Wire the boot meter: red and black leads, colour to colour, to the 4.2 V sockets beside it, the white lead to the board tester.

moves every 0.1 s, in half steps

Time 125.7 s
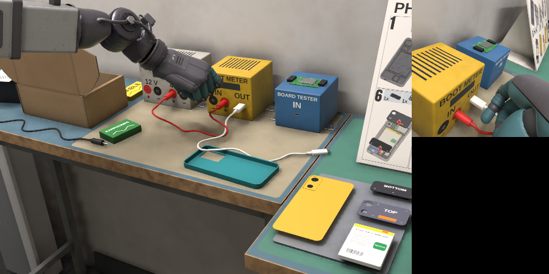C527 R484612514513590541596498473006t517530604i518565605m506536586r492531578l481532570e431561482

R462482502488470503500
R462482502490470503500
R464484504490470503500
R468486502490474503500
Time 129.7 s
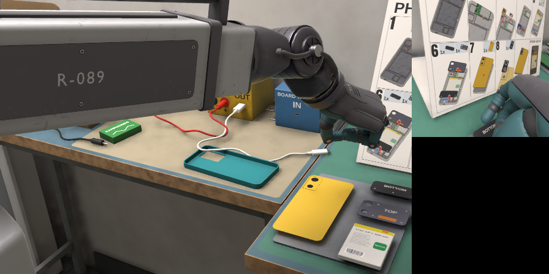C527 R547606441499595531600500506006t517530604i518565605m506536586r492531578l481532570e501554405

R458504530498490500500t501502499i501498499l501500500
R438504543496486500500t501508496i501492496m500499497r500499497l501500498
R425504550496484500500t500500499i500499499m500500501r499500500l501500500
R419504556496482500500t501505498i501494498m500499498r500500498l501500499
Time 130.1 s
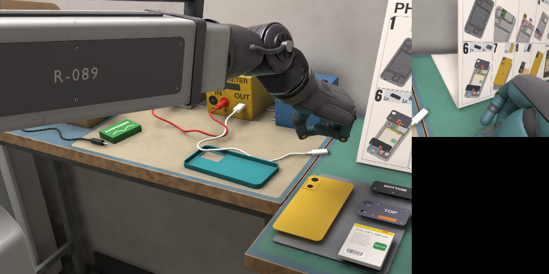C527 R534607449496596529599499515000t518535602i519560603m506536585r491531577l482532569e492554410

R415506557496480500500t500497502i500503502m500501502r500501501l500500502
R415506557496480500500
R415506557496480500500
R415506557496480500500i499501501
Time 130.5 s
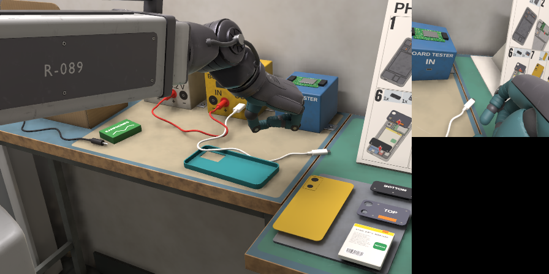C527 R518608460494597525596499527001t518533603i519562604m506537587r492531578l481532571e479554418

R413506557496480500500
R411508555496478500500
R411510553496476500500
R409512549496474498500
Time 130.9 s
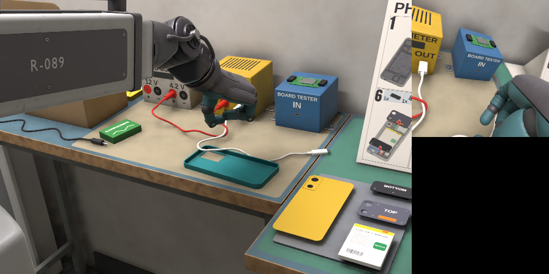C527 R497610473492598520590499543002t518533604i518563605m506537587r491532578l481532571e466555426

R407514545496472498500
R406516541494470498500
R406516539494468498500
R406518537496466498500
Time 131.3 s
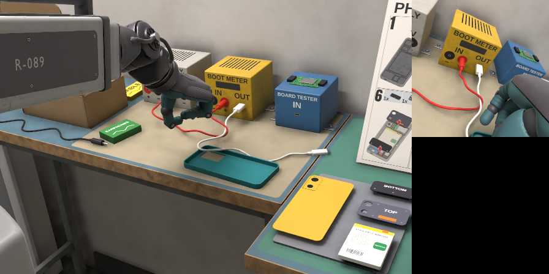C527 R476613481491599514579498562002t518533604i518563605m506537587r491532578l481532571e453557432

R406520533496464498500
R408520529496464496500
R411520525494464496500
R411520523494464496500
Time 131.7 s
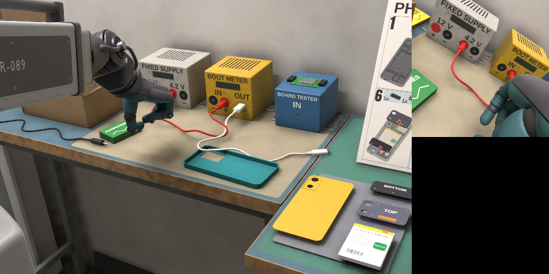C527 R456617487492599508560498580002t518533604i518563605m506537587r491532578l481532571e442560436

R411520525496464496500
R417520524496466498500
R425518520496470498500
R441514517496476498500
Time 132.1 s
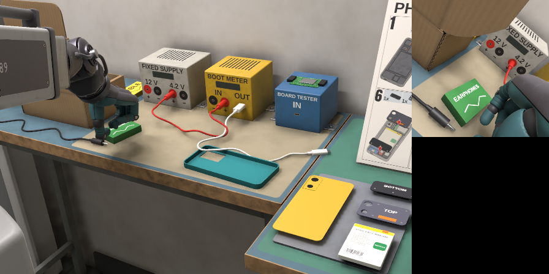C527 R440621492494600503541499591002t518533604i518563605m506537587r491532578l481532571e431563440

R459510512498482498500
R480506507500490500500
hold
R502500500
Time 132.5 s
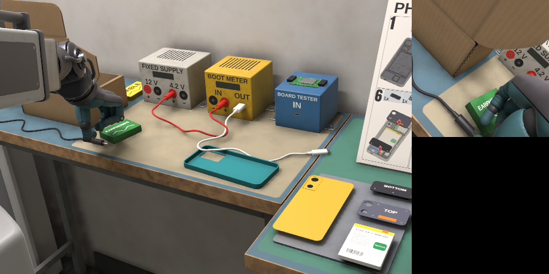C527 R432623494496600502531500595002t518533604i518563605m506537587r491532578l481532571e428564442

hold
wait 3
R504498500
hold
hold
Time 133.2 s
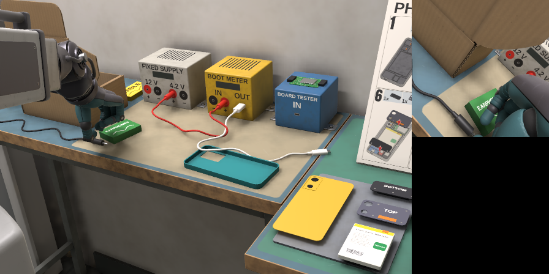C527 R432622494495600502531500595002t518533604i518563605m506537587r491532578l481532571e428564441

hold
R485510515498500500500
R470518530
R468526532498500498500
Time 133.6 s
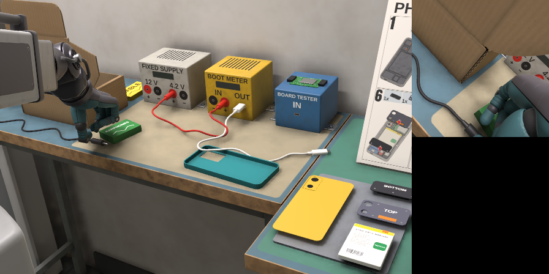C527 R429624497496600501531500595002t518533604i518563605m506537587r491532578l481532571e425566445

R475528525
R485528515
R496526506
R500516502
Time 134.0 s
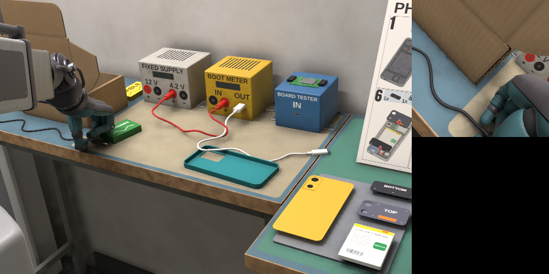C527 R425631500496600501531500595002t518533604i518563604m506537587r491532578l481532571e422571449

hold
hold
R504504500500502500500t500503500i501497500
R504502498500506500500t500505500i501496499
R504502498i501496499
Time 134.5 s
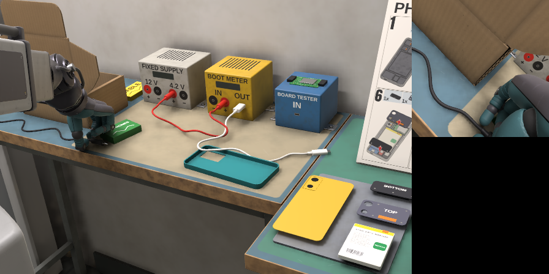C527 R425631500497600501533500594000t518535604i519560604m506537587r491532578l481532571e422571449

Ri500496499
R504494498498504502500t499502500i500496499
R502486494498508502500i500496499
R503478490500512500500t500502500i501496499
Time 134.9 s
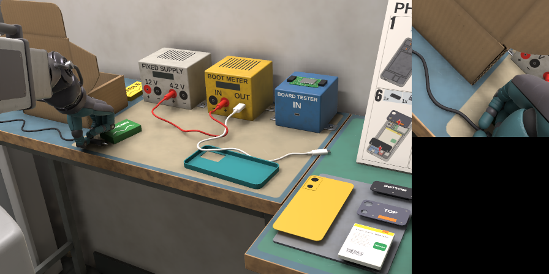C527 R425629500496600501537501593000t517538604i519556603m506537587r491532578l481532571e421570448

R503478488500512500500t500503500
R502486492500508500500t500503500
Rt500503500i500499500
R504498500t500503500
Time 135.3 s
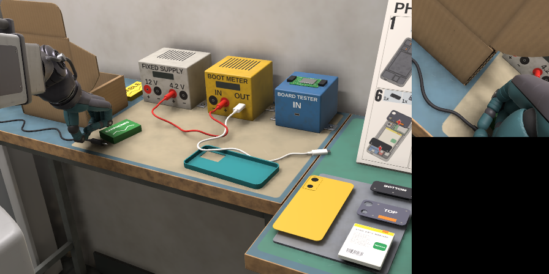C527 R425626498497600501542500591000t517541604i520554603m506537587r491532578l481532571e420567447

hold
Rt500498500i499503501
Rt501494499i499506501
Rt500491500i498509501
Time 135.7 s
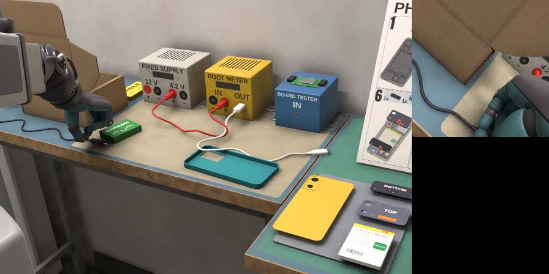C527 R425626498497600501542500591000t517540604i519556604m506537587r491532578l481532571e420567447

Rt500491500i499508501
hold
hold
R502502502500498500500
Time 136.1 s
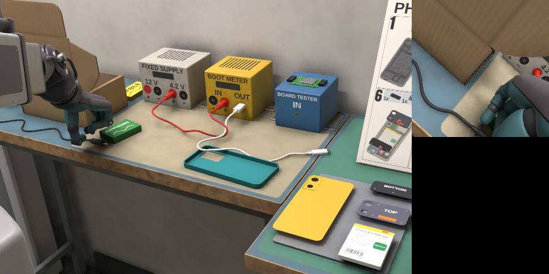C527 R425626498497600501542500591004t517531604i518564604m506537587r491532578l481532571e420567447

R498506508500488500500
R495512512500478500500
R497520510500482500500
R500524502
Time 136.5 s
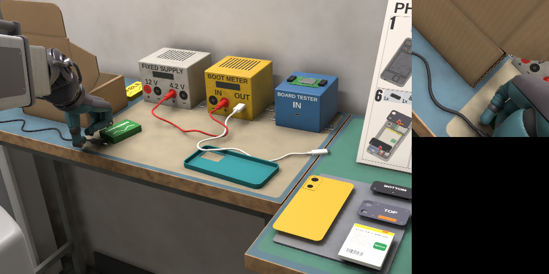C527 R425628499497600501533500595005t517531604i518564605m506537587r491532578l481532571e421569448

R498516492500504502500
R495506488500510502500
R493502484500514500500m500499500
R493502484500514500500
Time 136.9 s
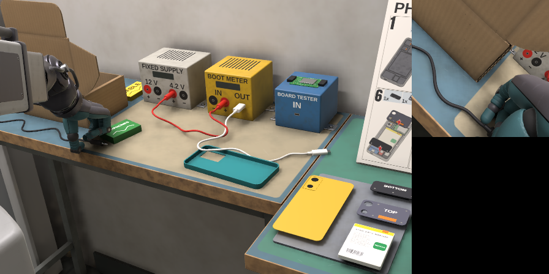C527 R423631497497600501537500593005t517531604i518564604m506537587r491532578l481532571e419571446

R497502488
R500502494498504500500i499500501
R506502502498508500500
R514502507500512500500
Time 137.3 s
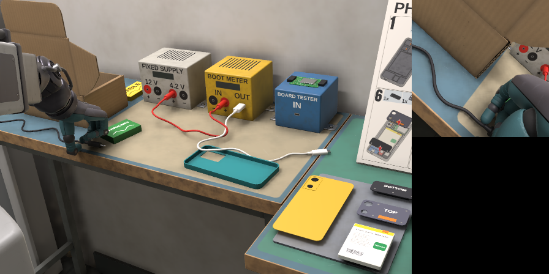C527 R423631496497600501542500591004t517531604i518563604m506536587r491532578l481532571e418571446

R522502501500512500500
R524504493500510500500
R518504493t500500499i499502501
hold
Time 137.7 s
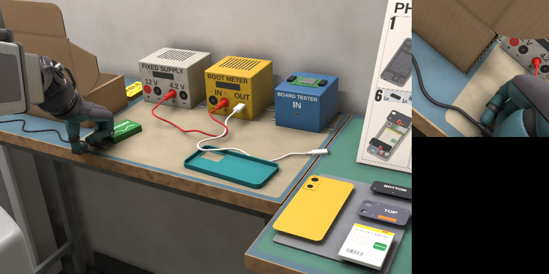C527 R426631496497600502548500588004t518531604i518563604m506536587r491532578l481532571e419571445

R506504498498502502500i499503502
hold
Rt500500501m500501500
R506504498i499503502
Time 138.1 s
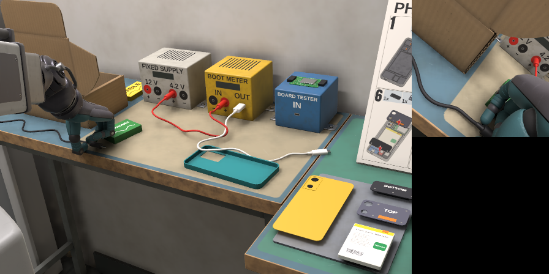C527 R426631496496600501548500588004t517531603i518563604m506536587r491532578l481532571e419571446

R512504495500502500500
R518504493500504500500
R514504495i499504502
hold
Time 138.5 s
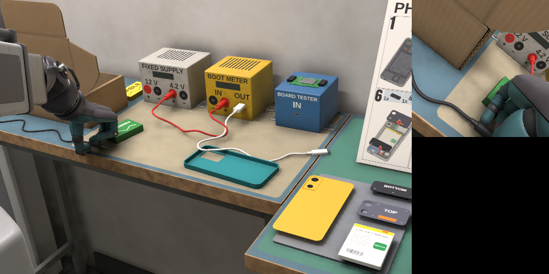C527 R428631495497600502549500587004t518531604i518564604m506537587r491532578l481532571e420571445

hold
Rt500502500i500500501
Rt500505500i500496500
hold
Ri501496500
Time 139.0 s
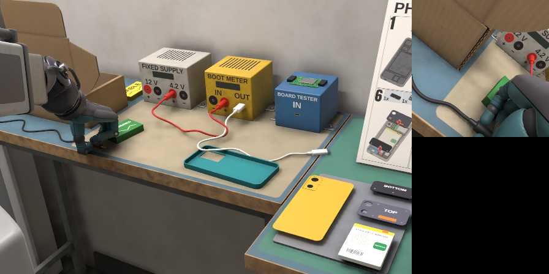C527 R429631495497600502549500587000t518535604i518562604m506537587r491532578l481532571e420571445

R504504498t500502500i501496499
Rt500502500i500498500
Rt500498499i500499499l501500500
Rt500501498i500496498m500499498r500499498l501500498
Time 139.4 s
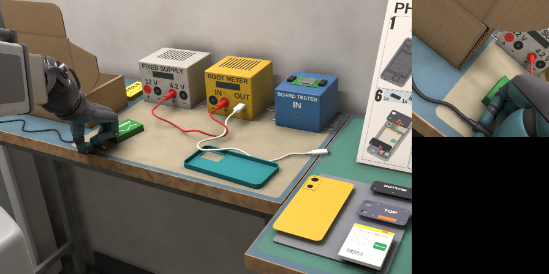C527 R429631495497600502549500587000t518535604i519560604m506537587r492532578l482532571e421571444

Rt500505496i501493496m500498496r500499496l502499496
R502504500m500498496
R502502500t501508497i502493497m500498496r500499496l502500496
R502496500m500498496r500499496l502500496
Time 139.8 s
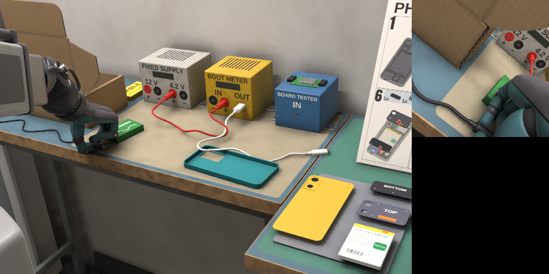C527 R429631494497600502550500587000t518536603i520558603m506534582r492530574l483531566e421571444

R502488500i501493497m500499496r500499496
R504480500t501508497i501492496m500499496r500499496l501499496
R506476500t501508496m500499496r500499496l501499496
R504482500m500499496r500499496
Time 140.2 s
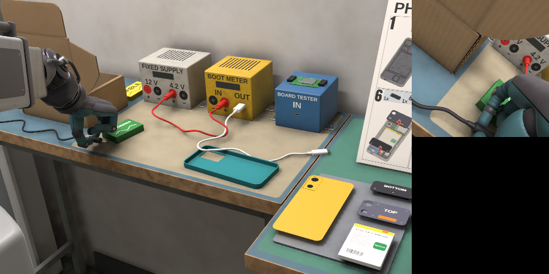C527 R429627494497600502550500587000t517537604i521558604m506533577r492529570l484530561e421568444

Ri500492495m501499496r500499496l500500497
Rm501499496r500499496
hold
Rm500500497r500500497l500501499
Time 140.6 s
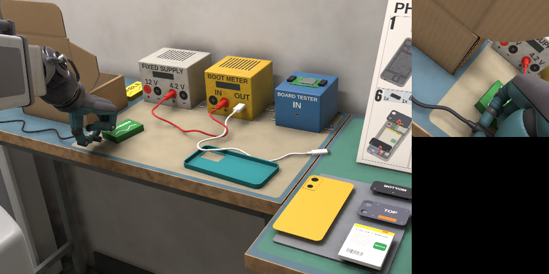C527 R429626494497600502550500587000t517537604i519558604m507532573r492528566l483530558e421567444

R506500498t502509495
R525498489496500502500i502491495m500501498r500500497
R545494478494500504500r500501498l501500500
R560492469494498504500t501510494m500500499r500501498
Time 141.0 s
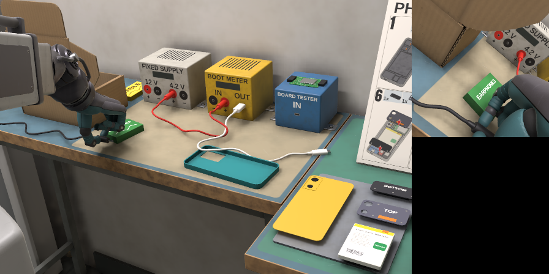C527 R435626491495600499549504587000t518537604i520558604m507533570r492529564l483531557e425566443

R564490465494496504500
R568486466492496504500
R568482466492496504500
R566480466492494504500
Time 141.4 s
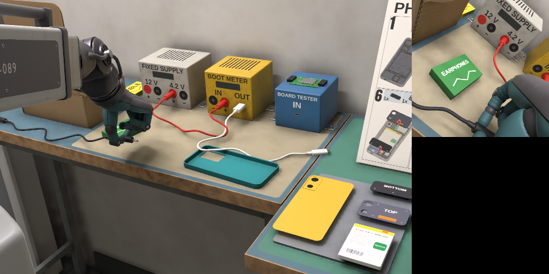C527 R447623484493600494547509588000t518537604i520558604m507532570r493529564l483531557e438562438

R564478463494494504500
R566478464494494502500
R564478465494494502500
R564478465494494502500
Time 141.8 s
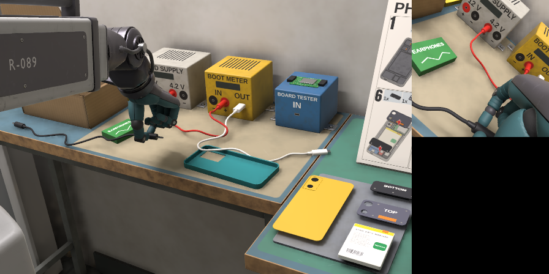C527 R462618475490599489542514590000t518537604i520558604m507532570r493529564l483531557e450557432

R566478466496492502500
R566478466498492500500
R564480463498494500500
R564480463500494500500
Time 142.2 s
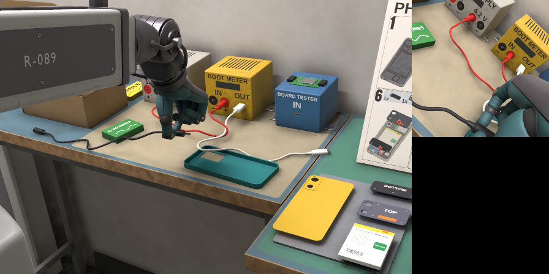C527 R476613467490599487537516592000t518537604i520558604m507532570r493529564l483531557e462553426

R564480465500492500500
R564480465502492498500
R566482466502494498500
R566482464504494498500
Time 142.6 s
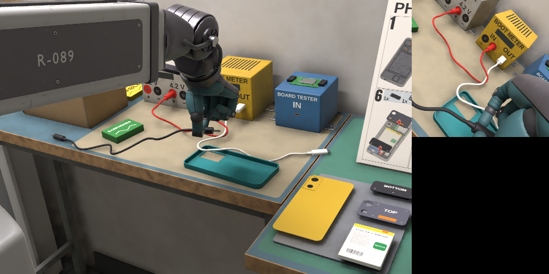C527 R488609461492599488532514594000t518537604i520558604m507532570r493529564l483531557e473550419

R566480464504492498500
R564480465504492498500
R564482465504492498500
R564482465502494498500
